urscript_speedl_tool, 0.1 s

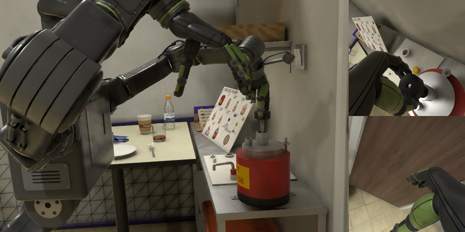R 62 76 624, 0 100 0, 100 0 -6, 96, tips 15 -12 123, 21 106 124, 4 106 125, -13 107 122, -28 104 102. L 264 215 1079, 0 100 0, -37 0 -93, 43, tips 15 -17 124, 24 -76 125, 6 -75 125, -10 -42 56, -22 -41 51. Base. Camera 501, -1 19 98, 100 6 0

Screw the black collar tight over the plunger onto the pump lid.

speedl(in_tool([0.000, 0.000, 0.000, 0.00, 0.00, 0.00]), a=5) # right
rq_move(0) # right
set_thumb([0.000, 0.000, 0.000]) # right
set_index([0.000, 0.000, 0.000]) # right
set_middle([0.000, 0.000, 0.000]) # right
set_ring([0.000, 0.000, 0.000]) # right
set_little([0.000, 0.000, 0.000]) # right
speedl(in_tool([-0.002, 0.008, 0.011, 0.00, 0.00, 0.00]), a=5) # left
rq_move(179) # left
set_thumb([0.000, 0.000, 0.000]) # left
set_index([0.000, 0.000, 0.000]) # left
set_middle([0.000, 0.000, 0.000]) # left
set_ring([0.000, 0.000, 0.000]) # left
set_little([0.000, 0.000, 0.000]) # left
set_base([0.000, 0.000, 0.00])
